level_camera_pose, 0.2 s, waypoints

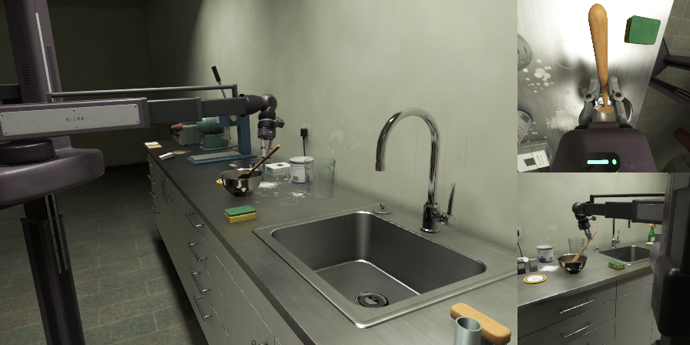R 18 251 1317, -6 93 -36, -84 -24 -49, 11. Camera 1345, -1 23 97, 100 5 0
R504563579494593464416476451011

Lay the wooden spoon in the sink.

R505564575483597481417475451000
